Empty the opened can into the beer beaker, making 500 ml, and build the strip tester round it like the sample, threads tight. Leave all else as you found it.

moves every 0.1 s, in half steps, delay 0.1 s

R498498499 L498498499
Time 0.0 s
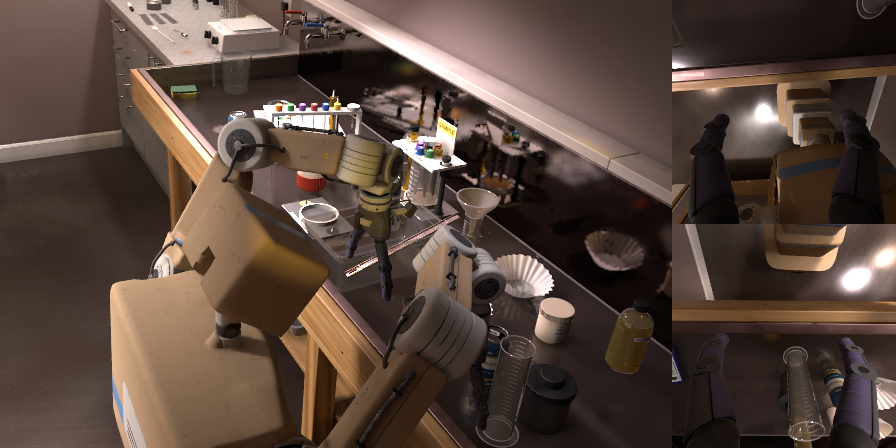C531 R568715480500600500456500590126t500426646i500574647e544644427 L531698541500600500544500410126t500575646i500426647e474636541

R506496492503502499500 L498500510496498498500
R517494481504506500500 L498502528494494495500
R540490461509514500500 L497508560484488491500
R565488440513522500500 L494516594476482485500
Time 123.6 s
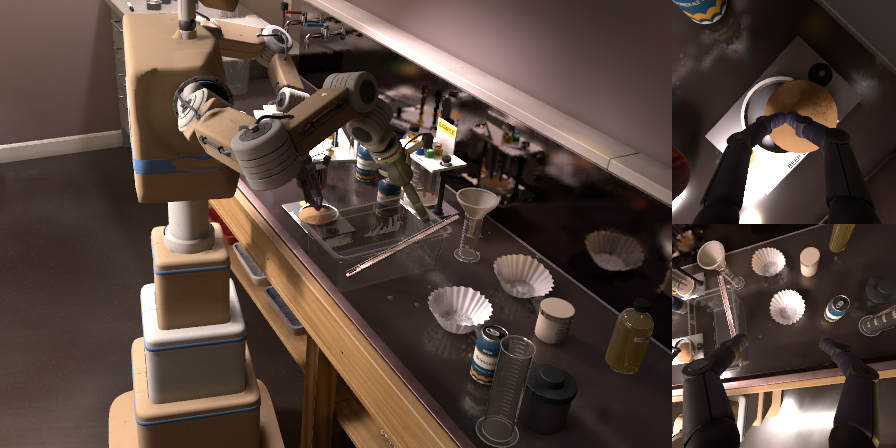C531 R555674571548582531529518406084t500449646i500550646e483627514 L507753704539591489472500404000t500509645i500496646e468658758

hold
hold
hold
hold
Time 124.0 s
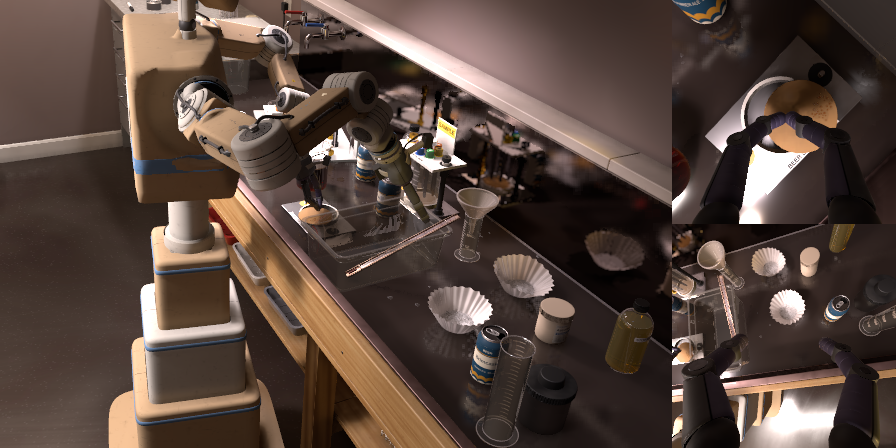C531 R555674571548582531529518406084t500449646i500550646e483627514 L507753704539591489472500404000t500509645i500496646e468658758

hold
hold
hold
hold
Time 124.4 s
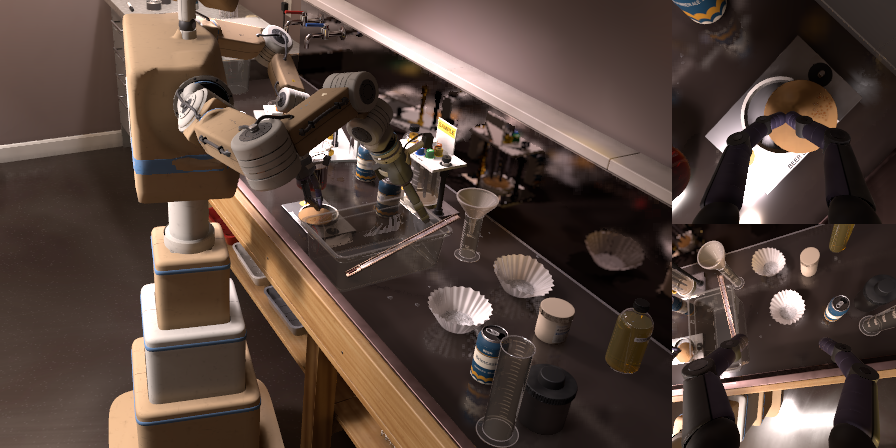C531 R555674571548582531529518406084t500449646i500550646e483627514 L507753704539591489472500404000t500509645i500496646e468658758

hold
hold
hold
hold
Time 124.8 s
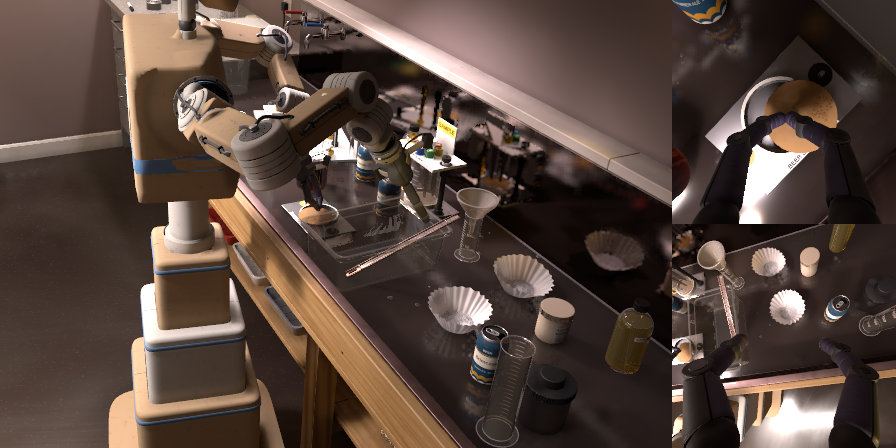C531 R555674571548582531529518406084t500449646i500550646e483627514 L507753704539591489472500404000t500509645i500496646e468658758

hold
hold
hold
hold
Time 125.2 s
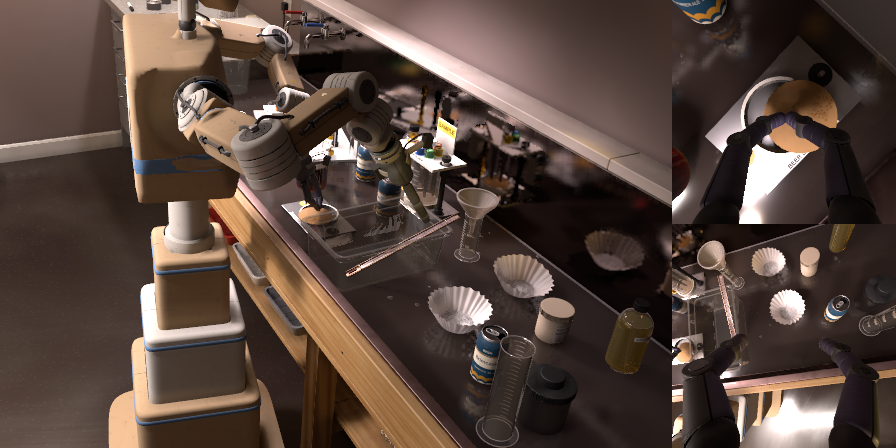C531 R555674571548582531529518406084t500449646i500550646e483627514 L507753704539591489472500404000t500509645i500496646e468658758

hold
hold
hold
hold
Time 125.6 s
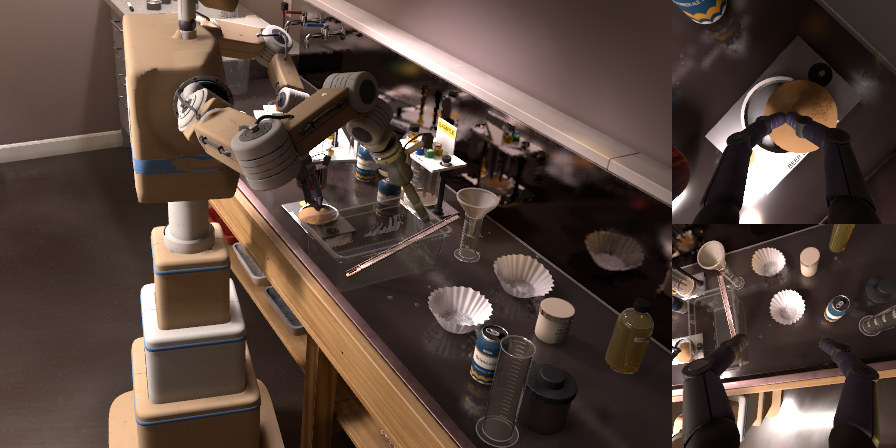C531 R555674571548582531529518406084t500449646i500550646e483627514 L507753704539591489472500404000t500509645i500496646e468658758

hold
hold
hold
hold
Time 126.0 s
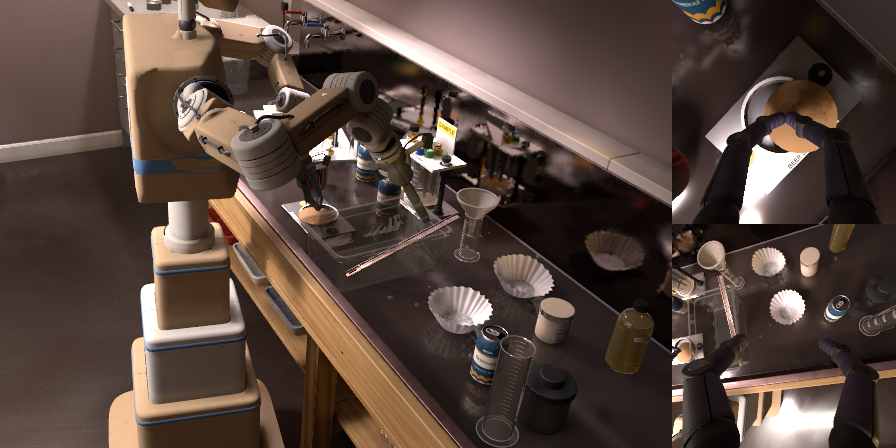C531 R555674571548582531529518406084t500449646i500550646e483627514 L507753704539591489472500404000t500509645i500496646e468658758

hold
hold
hold
hold
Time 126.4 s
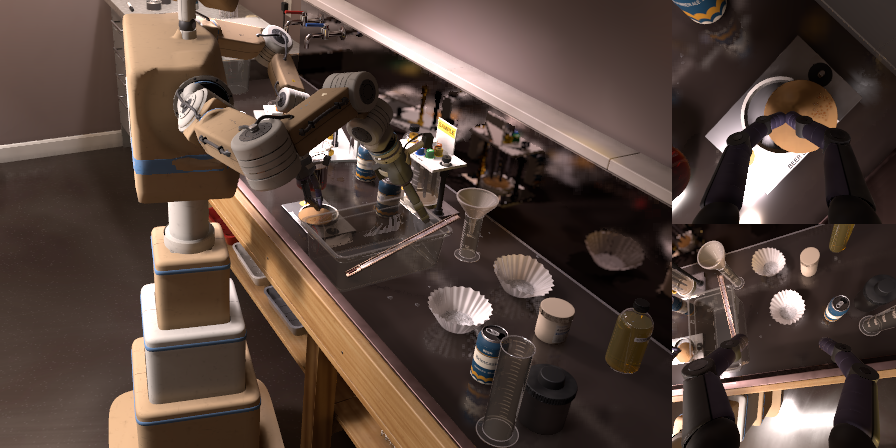C531 R555674571548582531529518406084t500449646i500550646e483627514 L507753704539591489472500404000t500509645i500496646e468658758

hold
hold
hold
hold
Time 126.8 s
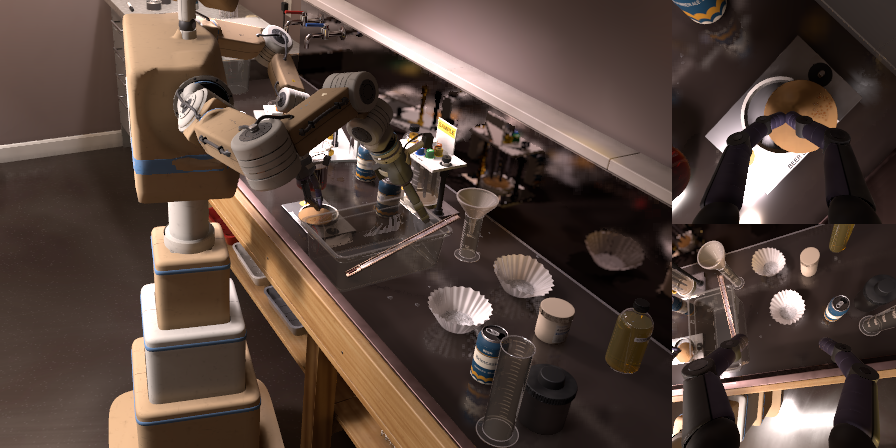C531 R555674571548582531529518406084t500449646i500550646e483627514 L507753704539591489472500404000t500509645i500496646e468658758

hold
hold
hold
hold
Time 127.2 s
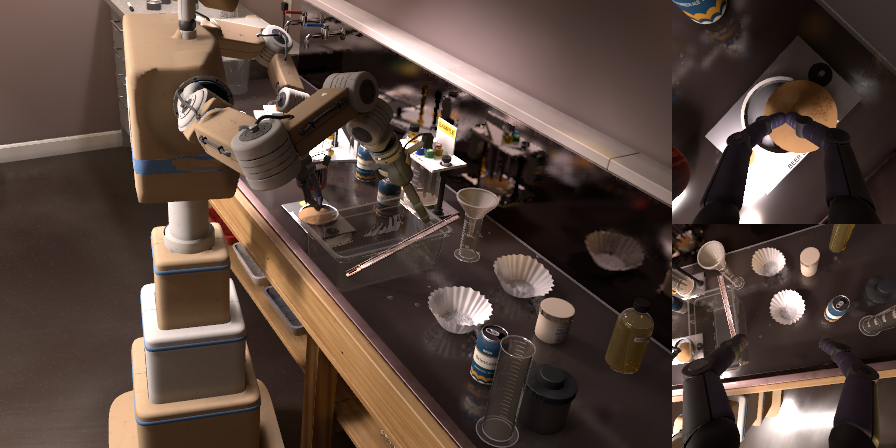C531 R555674571548582531529518406084t500449646i500550646e483627514 L507753704539591489472500404000t500509645i500496646e468658758

hold
hold
hold
hold
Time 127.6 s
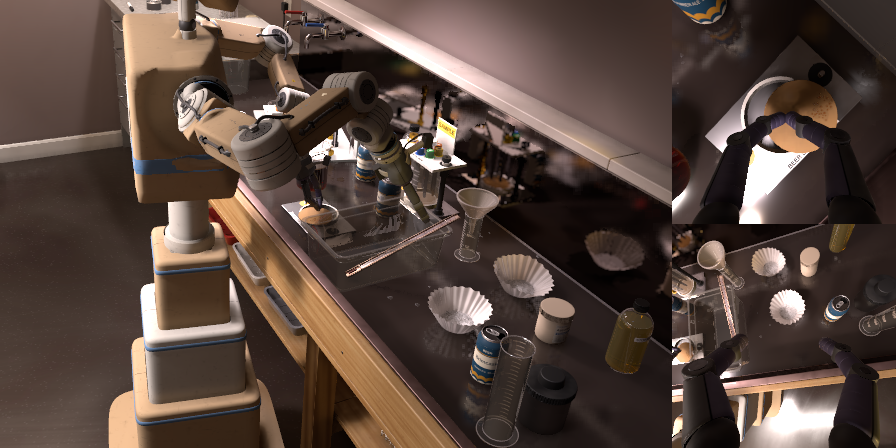C531 R555674571548582531529518406084t500449646i500550646e483627514 L507753704539591489472500404000t500509645i500496646e468658758

hold
hold
hold
hold
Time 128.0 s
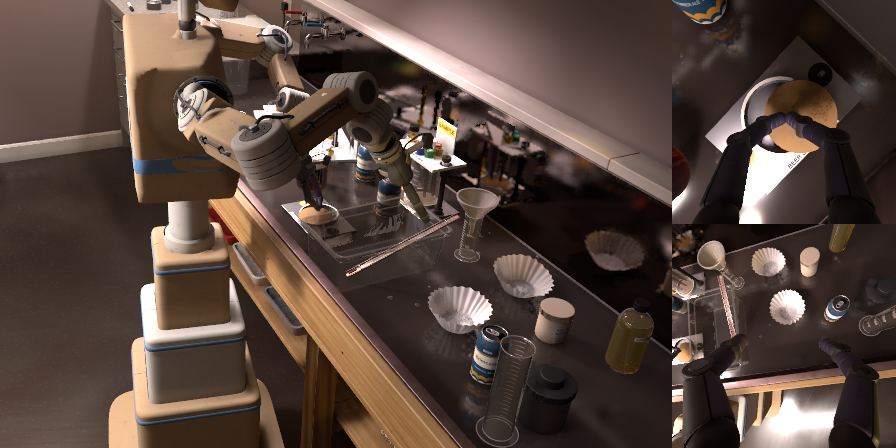C531 R555674571548582531529518406084t500449646i500550646e483627514 L507753704539591489472500404000t500509645i500496646e468658758

hold
hold
hold
hold
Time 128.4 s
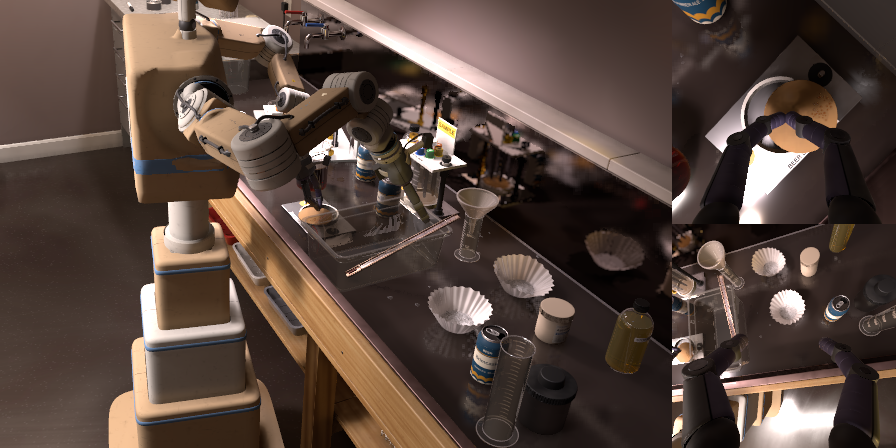C531 R555674571548582531529518406084t500449646i500550646e483627514 L507753704539591489472500404000t500509645i500496646e468658758

hold
hold
hold
hold
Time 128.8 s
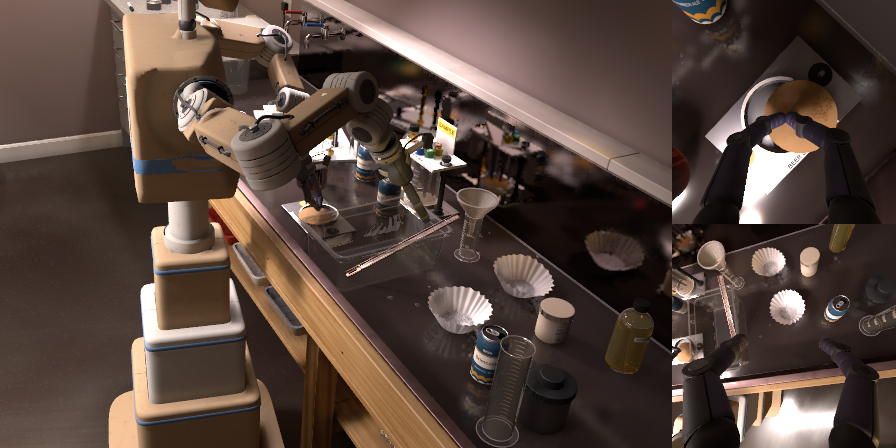C531 R555674571548582531529518406084t500449646i500550646e483627514 L507753704539591489472500404000t500509645i500496646e468658758

hold
hold
hold
hold
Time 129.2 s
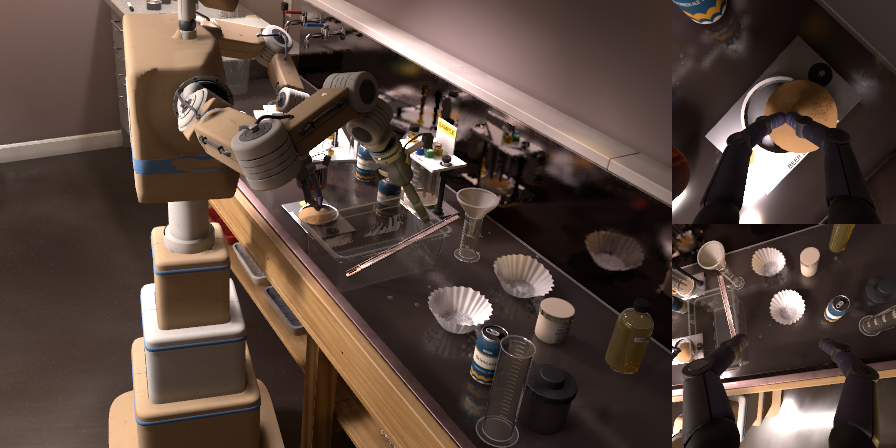C531 R555674571548582531529518406084t500449646i500550646e483627514 L507753704539591489472500404000t500509645i500496646e468658758

hold
hold
hold
hold
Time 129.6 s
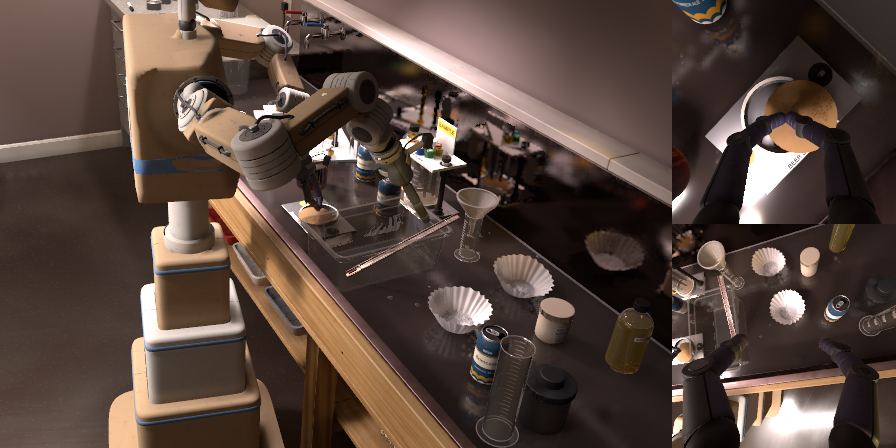C531 R555674571548582531529518406084t500449646i500550646e483627514 L507753704539591489472500404000t500509645i500496646e468658758

hold
hold
hold
hold
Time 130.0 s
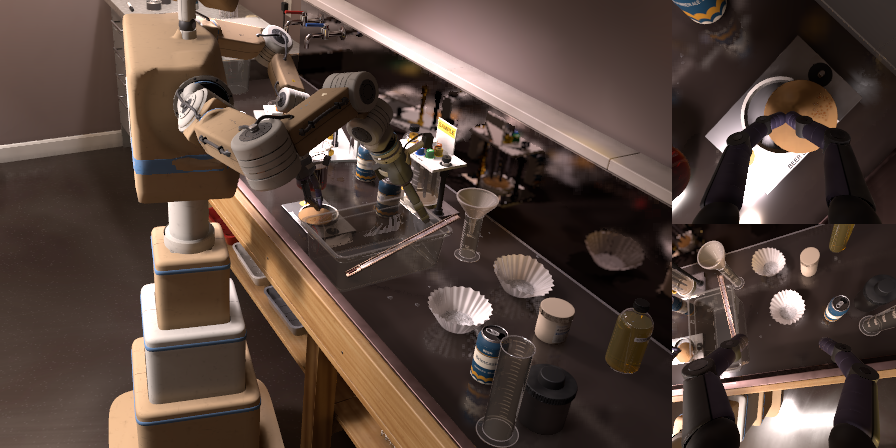C531 R555674571548582531529518406084t500449646i500550646e483627514 L507753704539591489472500404000t500509645i500496646e468658758

hold
hold
hold
hold
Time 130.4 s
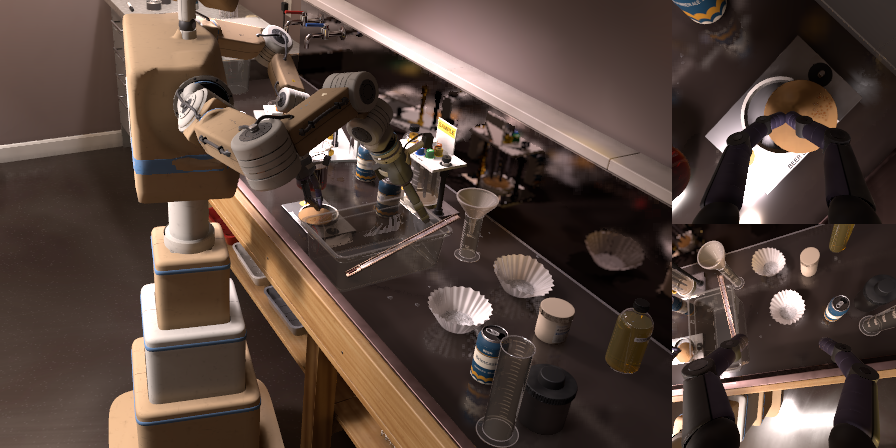C531 R555674571548582531529518406084t500449646i500550646e483627514 L507753704539591489472500404000t500509645i500496646e468658758

hold
hold
hold
hold
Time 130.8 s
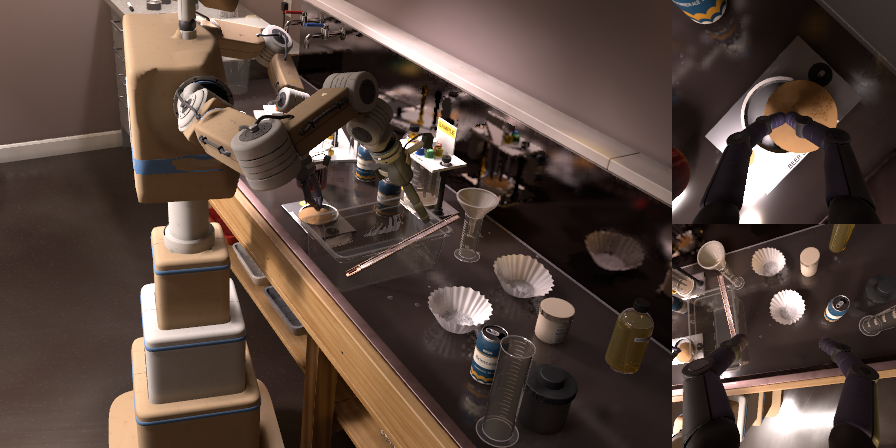C531 R555674571548582531529518406084t500449646i500550646e483627514 L507753704539591489472500404000t500509645i500496646e468658758

hold
hold
hold
hold
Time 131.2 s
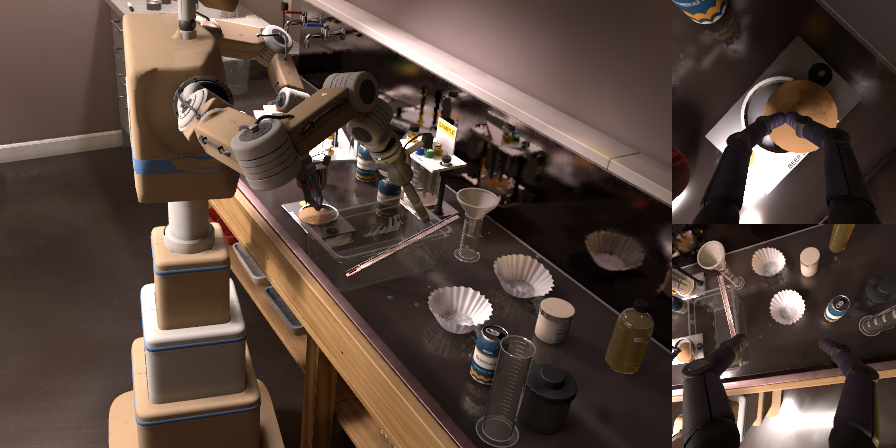C531 R555674571548582531529518406084t500449646i500550646e483627514 L507753704539591489472500404000t500509645i500496646e468658758

hold
L497496499498496501500
L496496495497490503500
L494496492496480506500
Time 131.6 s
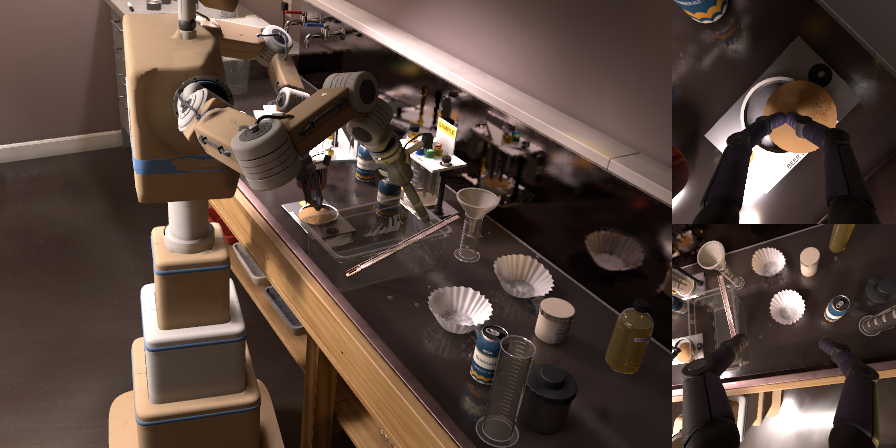C531 R554674571548582531529518406084t500449646i500550646e483627514 L507753704539591489474499403000t500509645i500496646e468658758

L494496487495472509500
L494496483494468511500
L494496483495466513500
L493494484495464513500
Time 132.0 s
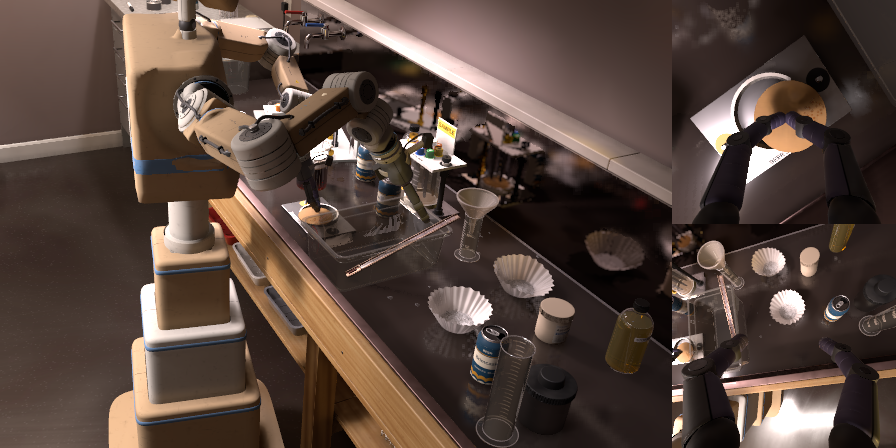C531 R555674571548582531529518406084t500449646i500550646e483627514 L507753701534594493494494400000t500509645i500496646e471659754

L493494484494464511500
L493496485494464511500
L494496483492464512500
L493494484494464511500
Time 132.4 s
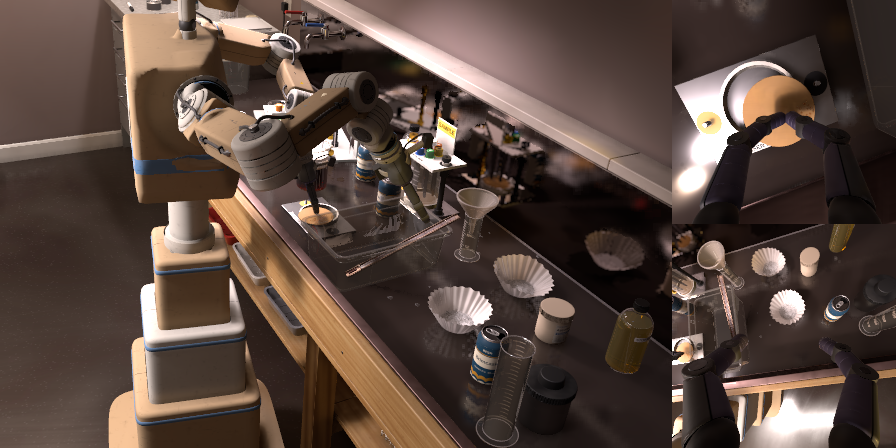C531 R554674571548582531529518406084t500449646i500550646e483627514 L505752697527596497521491403000t500509645i500496646e474660747

L493494484494464511500
L493496484494466511500
L494496483494466511500
L494494483493464514500
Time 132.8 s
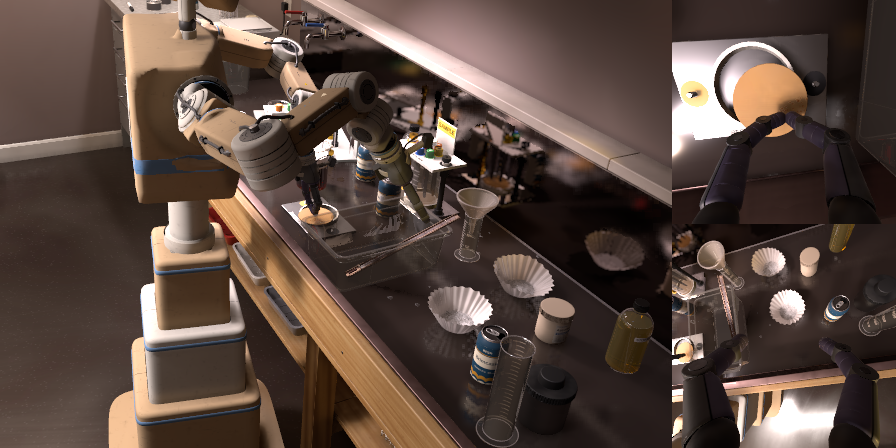C531 R555674571548582531529518406084t500449646i500550646e483627514 L504752693519598498547489412000t500509645i500496646e477661742

L493494485493464514500
L493496484492466512500e509498481
L493496484494466511500e512486479
L493494484494464511500e511490480
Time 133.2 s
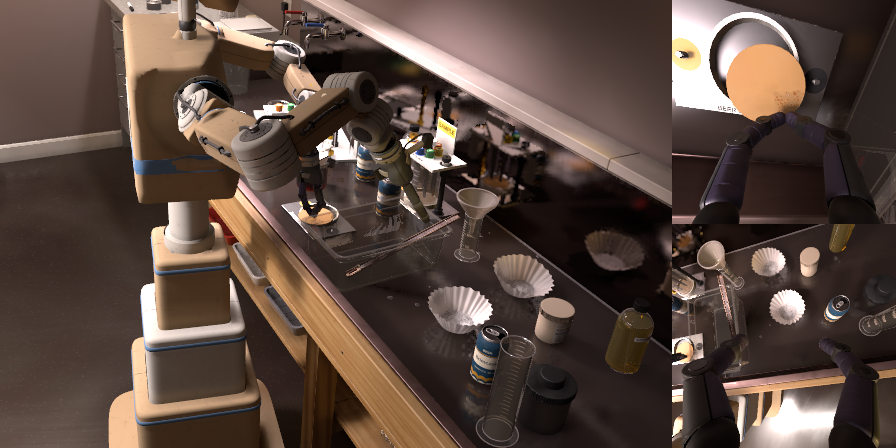C531 R555674571548582531529518406084t500449646i500550646e483627514 L503751689510599497568491428000t500509645i500496646e478662738

L493494485494464511500e506496484
L493496484492466512500e507492486
L493496485494466511500e507492486
L493498485494464511500e503502488
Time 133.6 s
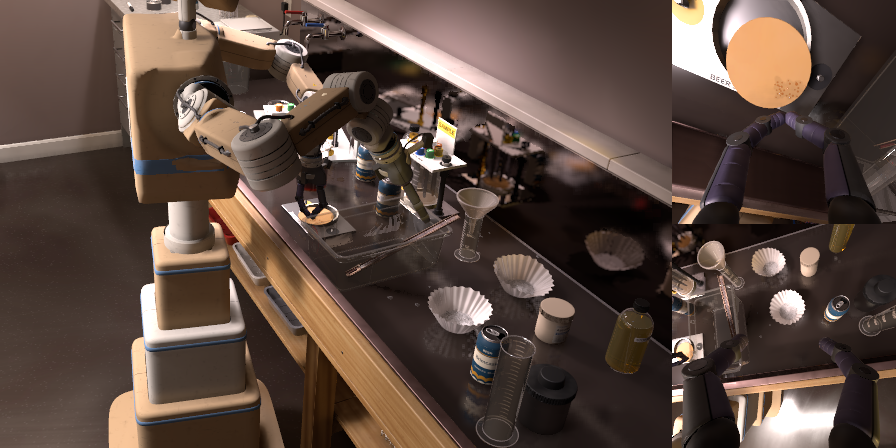C531 R555674571548582531529518406084t500449646i500550646e483627514 L502751686502600494586495448000t500509645i500496646e480660735

L493502485494466511500
L496512491495476509500
L496522495497488503500
L497526499498496501500
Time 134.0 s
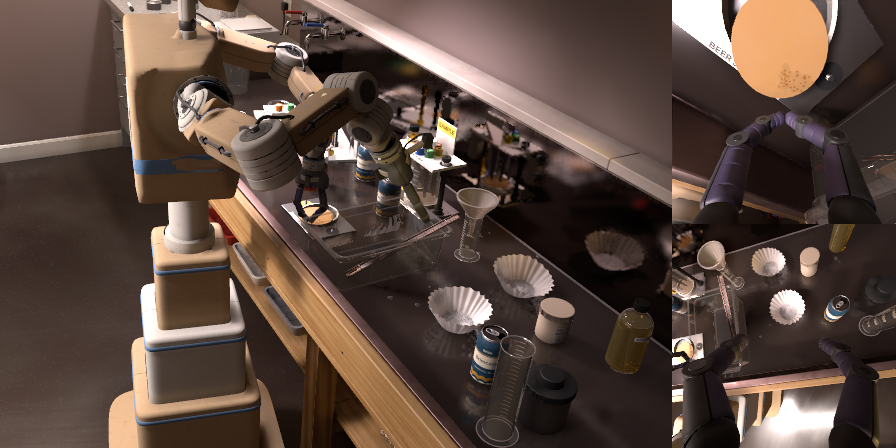C531 R555674571548582531529518406084t500449646i500550646e483627514 L501753683497600491595500467000t500509645i500496646e480662733

L496524500
L496514502
L496508502
L498502501
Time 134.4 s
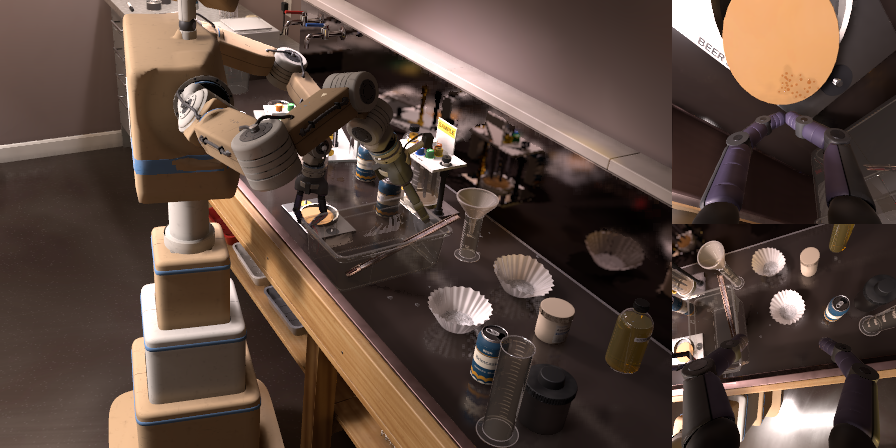C531 R555674571548582531529518406084t500449646i500550646e483627514 L501758683496599490595500468000t500509645i500496646e479665731

hold
hold
hold
hold
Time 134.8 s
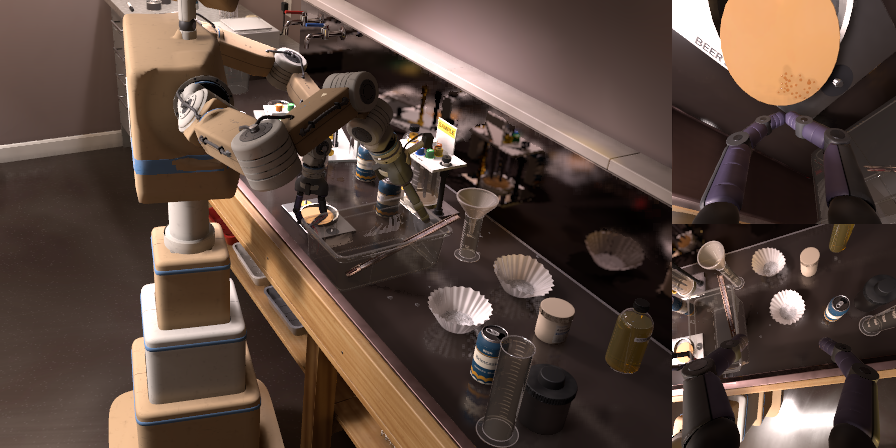C531 R555674571548582531529518406084t500449646i500550646e483627514 L501758683496599490595500468000t500509645i500496646e479665731

hold
hold
hold
hold
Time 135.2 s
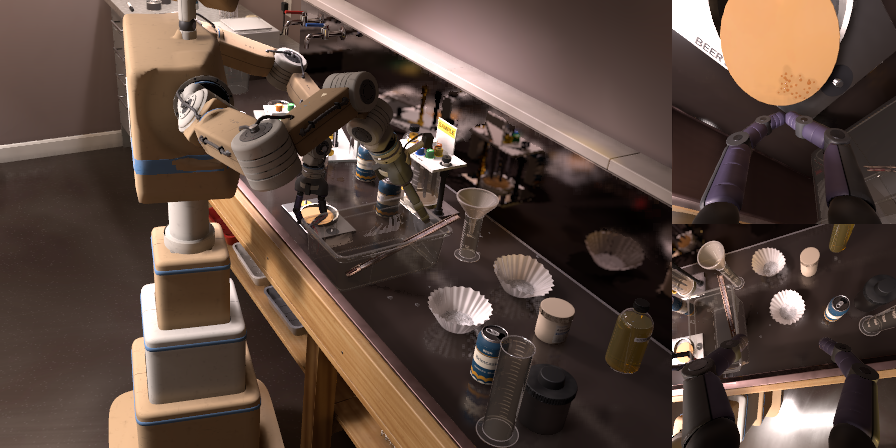C531 R555674571548582531529518406084t500449646i500550646e483627514 L501758683496599490595500468000t500509645i500496646e479665731

hold
hold
hold
hold
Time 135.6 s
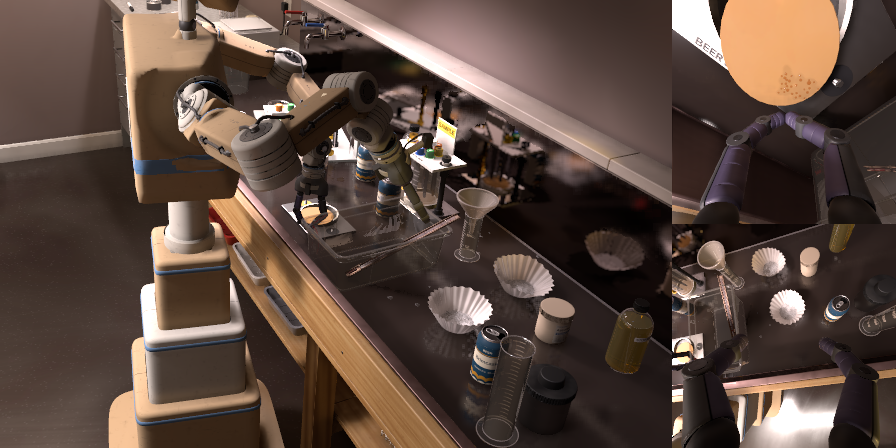C531 R555674571548582531529518406084t500449646i500550646e483627514 L501758683496599490595500468000t500509645i500496646e479665731

hold
hold
L497498503
L499498507
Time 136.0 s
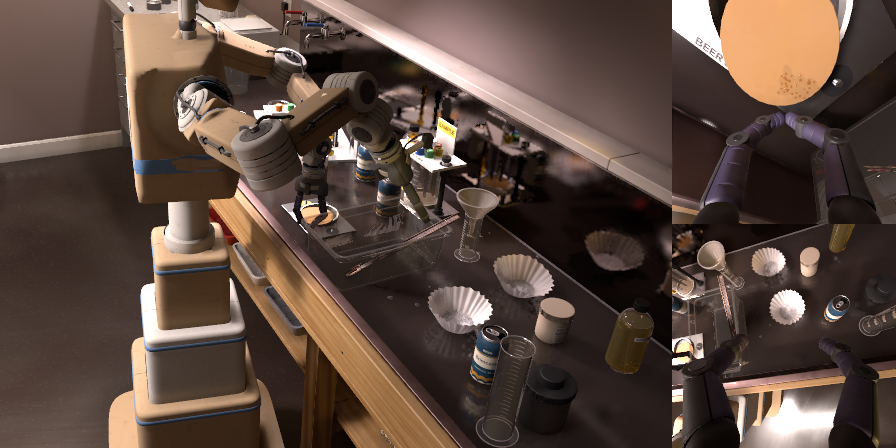C531 R555674571548582531529518406084t500449646i500550646e483627514 L501758683496599490595500468000t500509645i500496646e479665731

L501498513
L503498516
L502498519
L503496521
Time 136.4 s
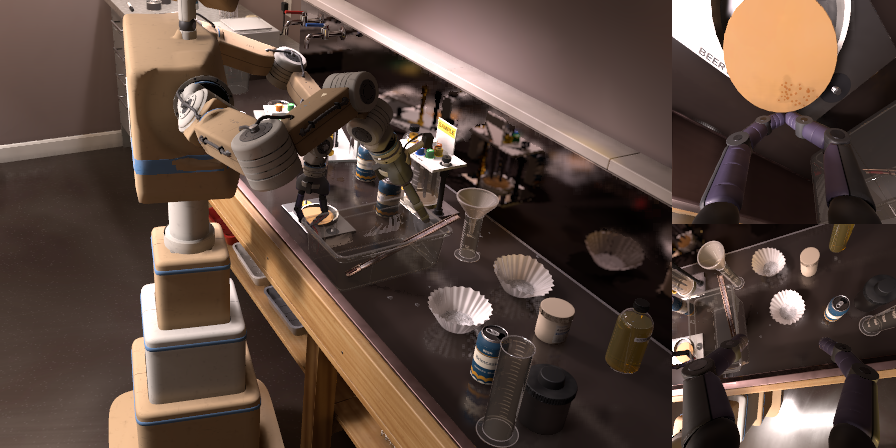C531 R555674571548582531529518406084t500449646i500550646e483627514 L502758685496599490595500468000t500509645i500496646e479665733

L503496521
L503496521
L501496517t500491496i500514493
L501494513t500483492i500524486
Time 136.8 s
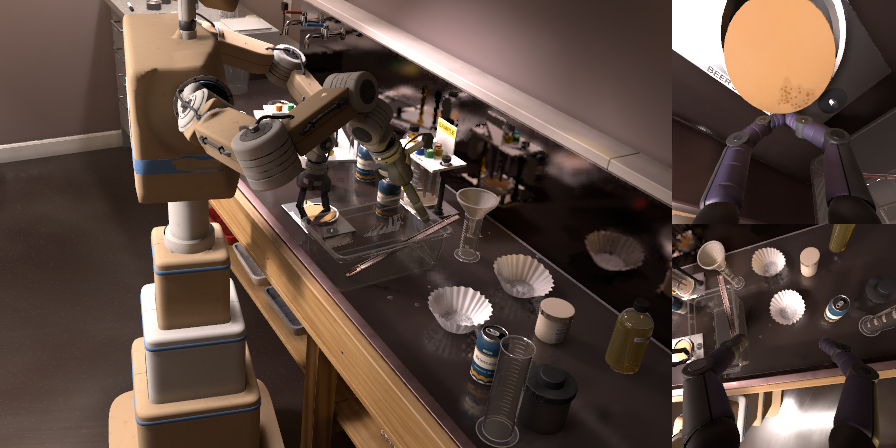C531 R555674571548582531529518406084t500449646i500550646e483627514 L503758690496599490595500468000t500509645i500496646e478664736

L501492511t500480490i500527483
L501492511i500527483
L501492511
L501494511
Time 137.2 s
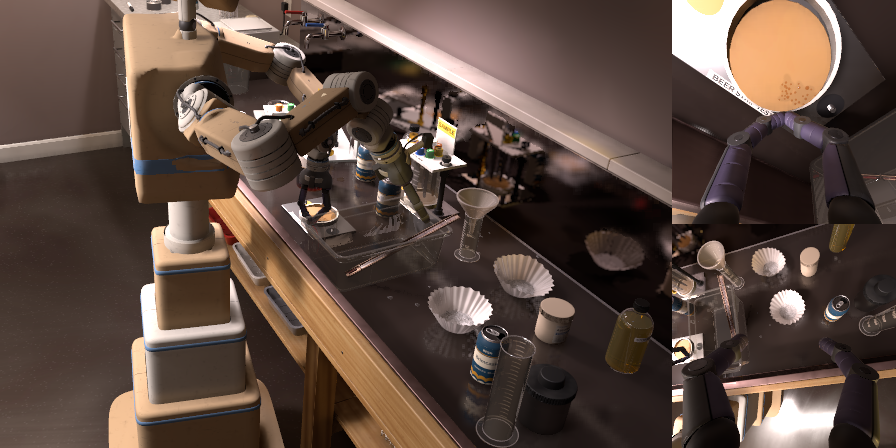C531 R555674571548582531529518406084t500449646i500550646e483627514 L504757691496599490595500468000t500507645i500497645e478663737

L501496511i500528483
Lt500481490
L499498503t500488494i500520489
Lt500494497i500510495
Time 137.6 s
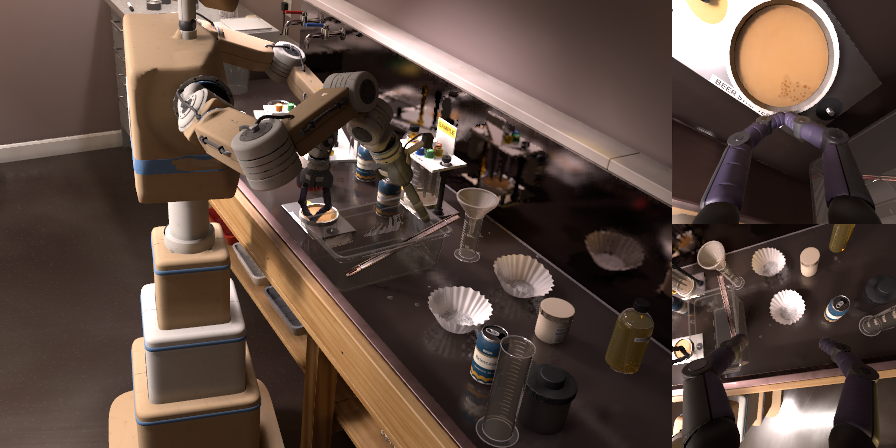C531 R555674571548582531529518406084t500449646i500550646e483627514 L504756693496599490595500468000t500507645i500497646e478663738

Lt500500499i500502499
Lt500500499
Li500502499
hold
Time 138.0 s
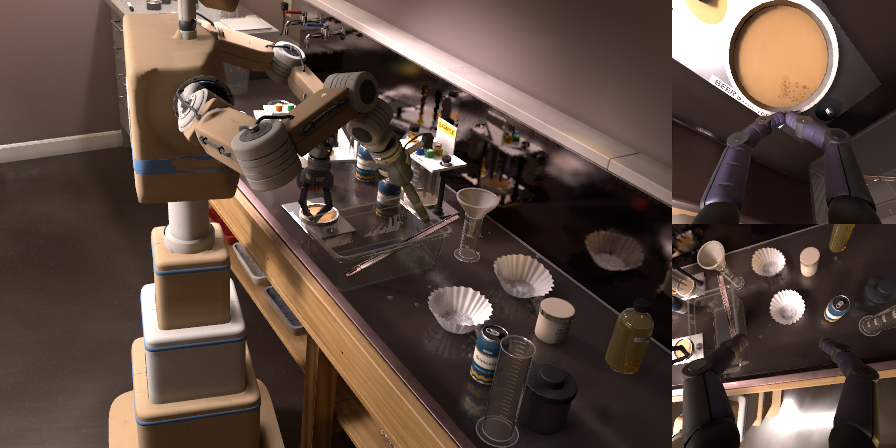C531 R555674571548582531529518406084t500449646i500550646e483627514 L504756693496599490595500468000t500509645i500496646e478663738

hold
hold
hold
hold
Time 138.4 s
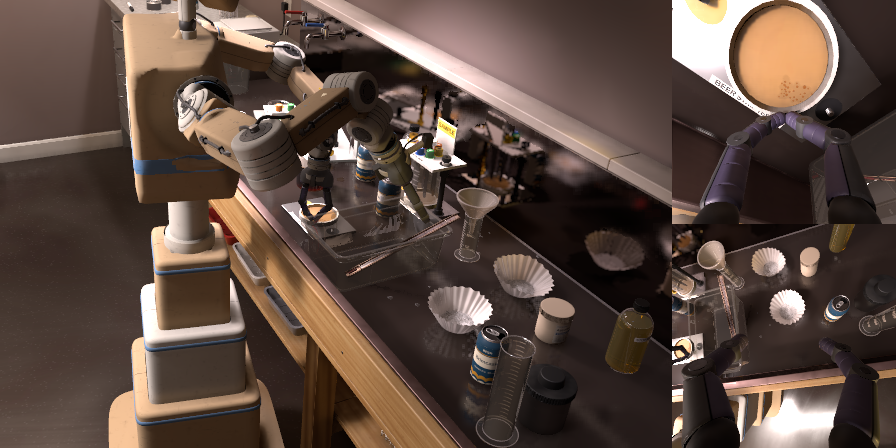C531 R555674571548582531529518406084t500449646i500550646e483627514 L504756693496599490595500468000t500509645i500496646e478663738

hold
hold
hold
hold
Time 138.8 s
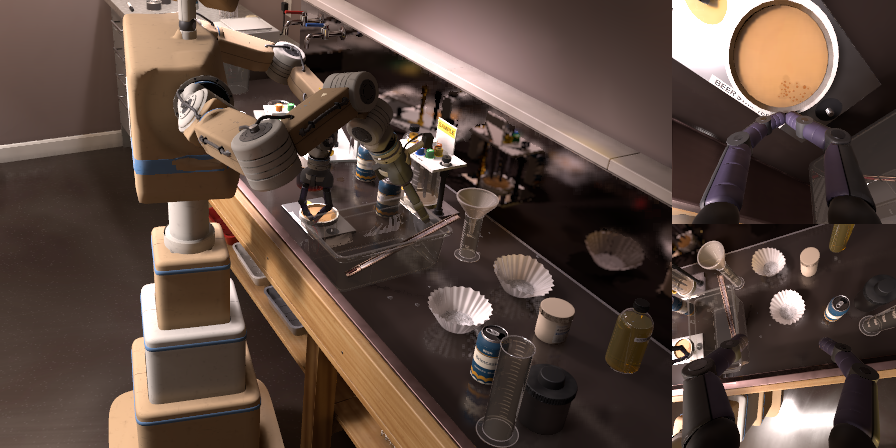C531 R555674571548582531529518406084t500449646i500550646e483627514 L504756693496599490595500468000t500509645i500496646e478663738

hold
hold
hold
hold
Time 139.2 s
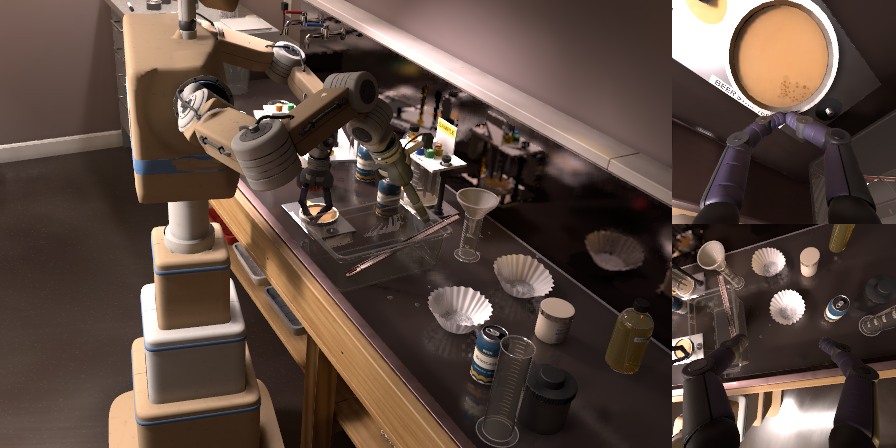C531 R555674571548582531529518406084t500449646i500550646e483627514 L504756693496599490595500468000t500509645i500496646e478663738

Li500503499
hold
hold
hold
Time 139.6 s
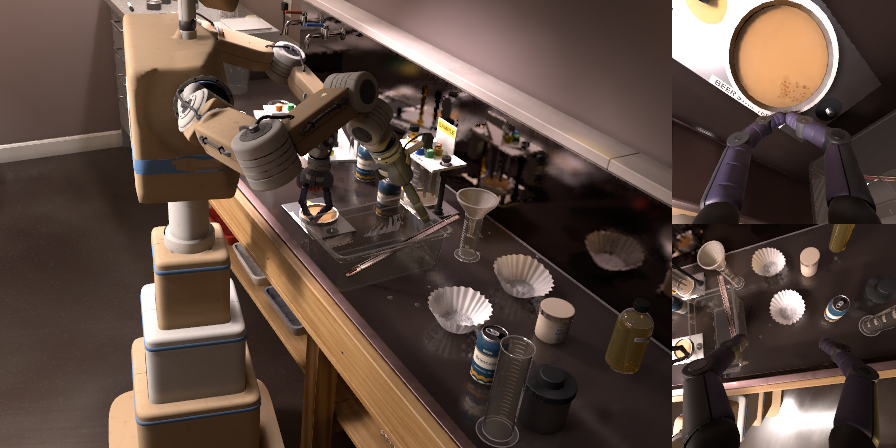C531 R555674571548582531529518406084t500449646i500550646e483627514 L504756693496599490595500468000t500510645i500496646e478663738

hold
hold
hold
hold
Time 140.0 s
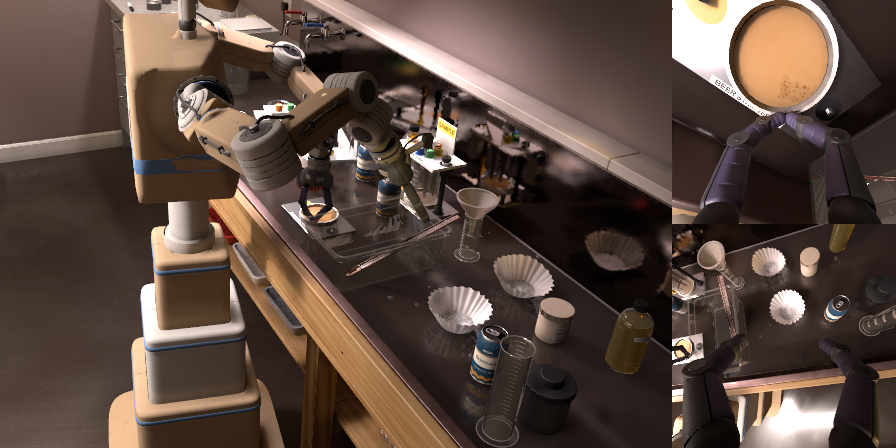C531 R555674571548582531529518406084t500449646i500550646e483627514 L504756693496599490595500468000t500510645i500496646e478663738

hold
hold
hold
Lt500497500
